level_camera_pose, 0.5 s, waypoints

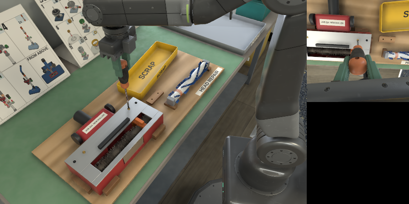R -107 475 570, 0 100 0, 48 0 88, 31. Base. Camera 1600, -3 74 67, 100 3 0
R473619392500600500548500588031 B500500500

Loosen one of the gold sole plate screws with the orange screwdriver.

R468615385500600500598500522022
